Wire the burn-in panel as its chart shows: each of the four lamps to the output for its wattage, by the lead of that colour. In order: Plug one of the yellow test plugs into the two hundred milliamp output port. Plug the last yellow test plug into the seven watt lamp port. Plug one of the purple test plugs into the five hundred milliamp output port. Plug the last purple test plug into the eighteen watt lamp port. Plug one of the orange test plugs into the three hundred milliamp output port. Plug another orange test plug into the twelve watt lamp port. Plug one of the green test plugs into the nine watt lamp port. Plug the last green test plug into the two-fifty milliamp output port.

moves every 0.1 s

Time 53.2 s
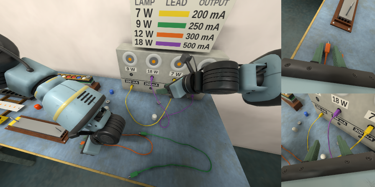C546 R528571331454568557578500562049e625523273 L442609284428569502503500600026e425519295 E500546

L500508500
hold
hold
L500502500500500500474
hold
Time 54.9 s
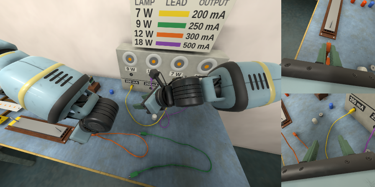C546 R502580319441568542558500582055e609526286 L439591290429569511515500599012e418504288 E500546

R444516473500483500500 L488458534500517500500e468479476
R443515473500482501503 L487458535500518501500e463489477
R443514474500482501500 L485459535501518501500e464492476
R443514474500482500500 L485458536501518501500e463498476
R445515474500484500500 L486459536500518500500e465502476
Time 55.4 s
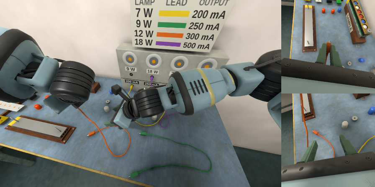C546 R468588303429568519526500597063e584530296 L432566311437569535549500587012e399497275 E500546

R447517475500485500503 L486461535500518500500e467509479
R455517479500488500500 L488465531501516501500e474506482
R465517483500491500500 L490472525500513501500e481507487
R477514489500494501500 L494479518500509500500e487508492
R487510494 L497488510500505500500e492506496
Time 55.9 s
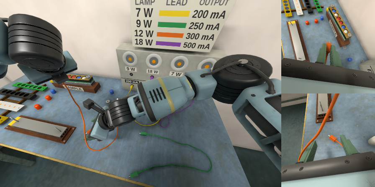C546 R449597294427568506508500600066e562534299 L427551324447569549567500574012e386501266 E500546

R494506498500499500500 L499495505e496504499
hold
hold
hold
hold
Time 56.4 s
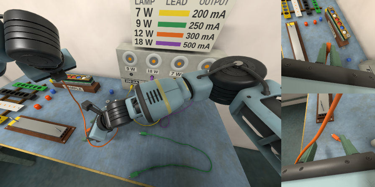C546 R448598294427568506508500600066e560535298 L426550325447569549568500573012e386502266 E500546

hold
L500500500
hold
R500500500500499501500
R499500501500498503500
R498499503500497507500
R498499504500495510497
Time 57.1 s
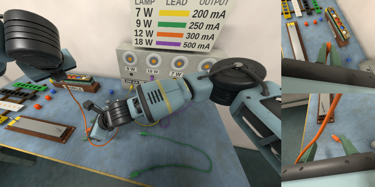C546 R448597294424564504505500600066e562537299 L427550325447569549568500573012e386502266 E500546

R497499504500493512500e505503500
R495499504500492513495e499493500
R494499504500490510500
R495501504499489505500
R497498504500493502500e479472495
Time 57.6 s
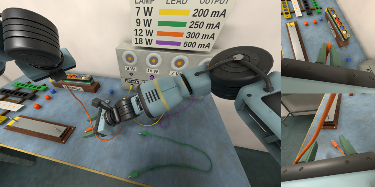C546 R445597297414550490489500599061e556526297 L426549325447569549568500573012e386501266 E500546

Re499500500 L500500500500501500500e499499500
Re507511503 Le499500500
hold
Re505508502 Le501500500
R499499500 L499500499
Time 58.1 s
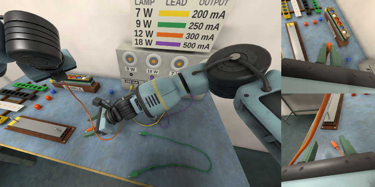C546 R445597297414550488486500599061e557529298 L427550325447569550569500573012e386502266 E500546

Re504507501 Le500499499
hold
hold
Re504505500
Le500501501
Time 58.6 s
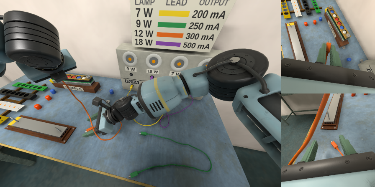C546 R445598297414550488486500599061e559532298 L426551325447569550569500573012e386502266 E500546

hold
Re503507501
hold
hold
R500500500500499500497e503507501
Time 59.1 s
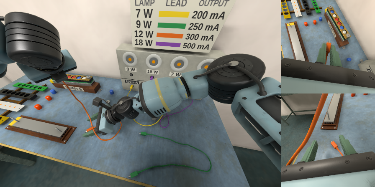C545 R445598297414550488487500599061e560534299 L426551325447569550569500573012e385502266 E500546

R498500502501495497500e497502500
R497501504501490493500
R495501504502487490500
R496503504503486489500
R496502504504487489500e473484493
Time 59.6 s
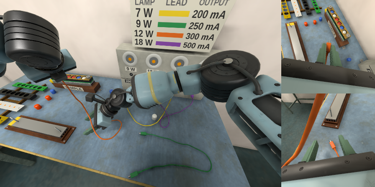C546 R443598299424561475469500595058e553531297 L426550325447569550569500573012e385502266 E500546

R497502504504489491497
R497501502503493494500
R499501502502496496500
R500500501501498498500
hold
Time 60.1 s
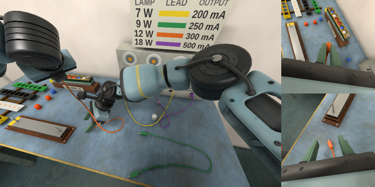C546 R443599300435569470458500591055e544527295 L426550325447569550569500573012e385502266 E500546

hold
hold
hold
hold
hold
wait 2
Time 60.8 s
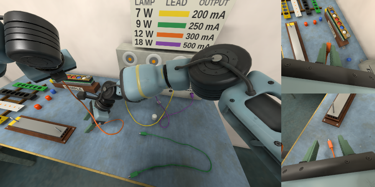C546 R442599300435569470458500591055e544527295 L426550325447569550569500573012e385502266 E500546

R500502500500499500478
R500505501
R500509501
R500513501
R500516500
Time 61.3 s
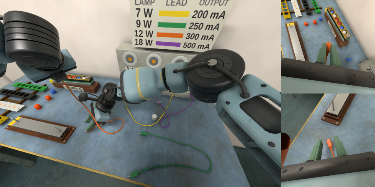C546 R443602301435569469457500590033e544531295 L426550325447569550569500573012e385502266 E500546

R500518500500499500500
R500516501
R500513500
R500509500
R500505500
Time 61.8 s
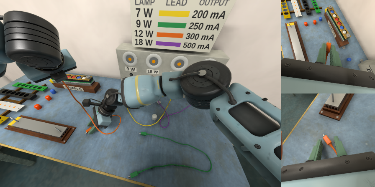C546 R442610300435569468456500590033e543537295 L426550325447569550569500573012e385502266 E500546

R500502500
R500502500500500500467
hold
hold
hold
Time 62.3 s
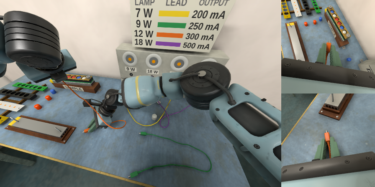C545 R442610301435569468456500590012e543537296 L426550325447569550569500573012e385502266 E500546

hold
hold
hold
hold
hold
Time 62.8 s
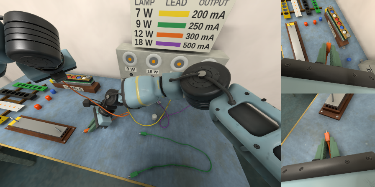C545 R442610301435569468456500590012e543537296 L426550325447569550569500573012e385502266 E500546

hold
hold
hold
hold
hold
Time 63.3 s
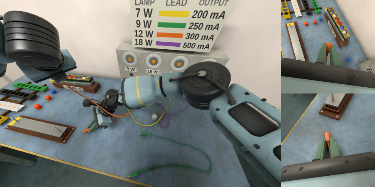C545 R442610301435569468456500590012e543537296 L426550325447569550569500573012e385502266 E500546

hold
hold
hold
hold
hold
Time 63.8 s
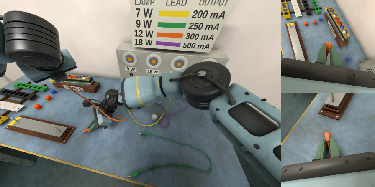C545 R442610301435569468456500590012e543537296 L426550325447569550569500573012e385502266 E500546

R500500500
hold
hold
hold
R500500500500500500510
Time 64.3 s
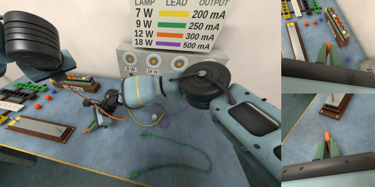C546 R443610301435569469456500590012e543537296 L426550325447569550569500573012e385502266 E500546

R500500500500500500505
hold
hold
hold
R498500499
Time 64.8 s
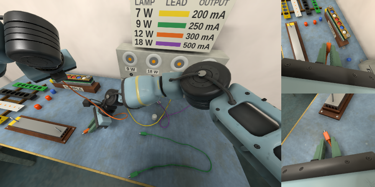C546 R443610301435569469456500590017e543537296 L426550325447569550569500573012e385502266 E500546

R496500498
R495500497
R494502497
R495502498
R497502498
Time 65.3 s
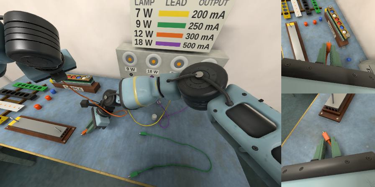C545 R440610300435569469456500590017e541537295 L426550325447569550569500573012e385502266 E500546

hold
R498502498500500500483
hold
hold
hold
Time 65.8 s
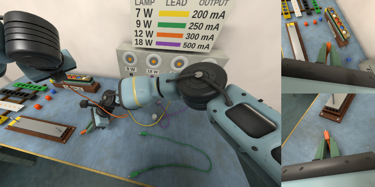C545 R440610299435569469456500590012e541537295 L426550325447569550569500573012e385502266 E500546

hold
hold
hold
hold
hold
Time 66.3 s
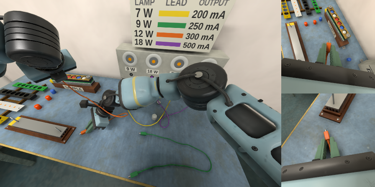C546 R440610299435569469456500590012e541537295 L426550325447569550569500573012e385502266 E500546

hold
hold
hold
hold
hold
R501500500500502500500 L499501499
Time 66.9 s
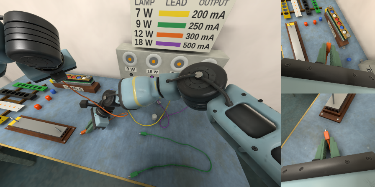C546 R440610299435569469456500590012e541537295 L426550325447569550569500573012e385502266 E500546

R503499500499504500500 L499501498
R508496501499508501500 L498502496500501500500
R514493502499512502500 L497502493500502500500
R521493502499519503500 L496503491500503500500
R527494502499524503500 L496505490500503500500
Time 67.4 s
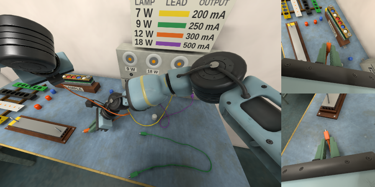C546 R446608300428567481474500597012e549530297 L425551322449569551571500571012e383503264 E500546

R531496502499528503500 L495510490500502500500
R533498502500531503500 L495516490500502500500e488514496
R533501502500531502500 L495525490500503500500e489522500
R531502503500529499500e497477493 L496532491
R529504503499527497500e490480492 L496538493500502500500
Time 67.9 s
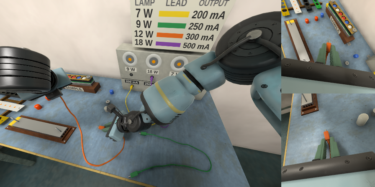C545 R463607301426564521528501596012e555515294 L423562317451569554574500568012e377511263 E500546

R528506503499524496500e489486493 L497540494500502500500
R522505503499520496500e494494497 L497536494500502500500
R518505502498517496500e499500500 L498530495
R512503501499512497500e500503501 L499521497
R507502500499507498500e503504502 L499513498
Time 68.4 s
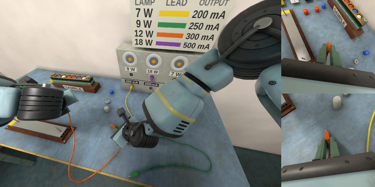C546 R474609302441569542558500582012e553512293 L422578315453569555575500566012e376519264 E500546

R503500500 L500506499
hold
L500500500500501500500
hold
hold
